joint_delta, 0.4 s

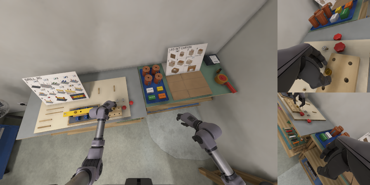R joints -34 41 129 41 -52 -13, 310 -320 188, 0 0 -100, 82 57 0, 22, tips 15 29 124, 22 66 126, 5 65 125, -11 40 66, -27 38 60. L joints -3 4 92 25 -58 -36, 443 240 65, 0 0 -100, -86 50 0, 32, tips 15 -23 125, 23 -70 126, 5 -70 125, -11 -40 66, -27 -38 59. Torso joints 638. Base. Head 0 66. Camera 220 0 928, 41 0 -91, 0 -100 0

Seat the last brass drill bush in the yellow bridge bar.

R499500500500501500499t500501500i500501500m500500500r500500500l500500499 L504498468506525486483t500492500i499511500m500509500r500500500l500500500
